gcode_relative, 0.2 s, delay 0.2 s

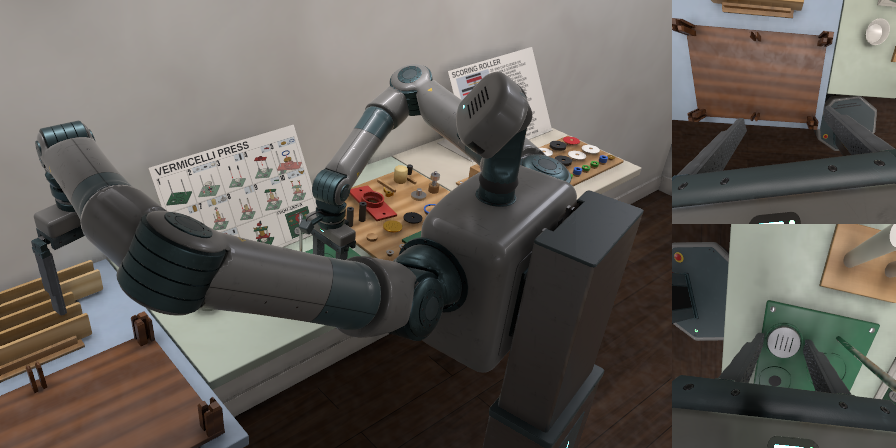R 473 -62 28, -1 0 -100, 99 -16 -1, 66. L 501 520 340, 0 0 -100, 0 -100 0, 128. Base. Camera -373 969 1080, 52 -65 -56, -77 -64 3

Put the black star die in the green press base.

T1 G91 G1 X0.5 Y-9.0 Z35.4
